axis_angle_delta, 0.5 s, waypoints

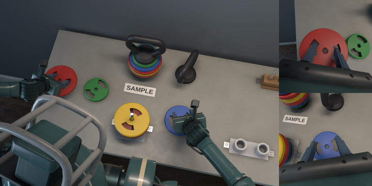R 399 -318 75, 60 23 -77, 37 -93 1, 56. L 452 185 57, 59 -20 -78, -31 -95 1, 49. Base. Camera -74 -231 1335, 38 7 -92, 19 -98 1

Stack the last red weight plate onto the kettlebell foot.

right position: -0.1 0.0 0.0
left position: -7.2 -14.2 8.0; rotation: 0.01 -0.09 -1.00 8.4; gripper: 3.9
base: 0.0 0.0 0.0
